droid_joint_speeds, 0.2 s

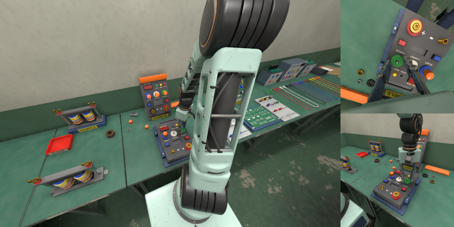R joints 30 19 10 128 -6 34 -52, 371 -129 96, -1 0 -100, -60 80 1, 40. Torso joints 324. Base. Camera -5 105 681, 64 -26 -72, -37 -93 0

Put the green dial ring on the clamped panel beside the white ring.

[-0.03, 0.12, -0.03, 0.01, -0.04, -0.13, 0.04, 0.82, 0.000, 0.000, 0.000, 0.00]
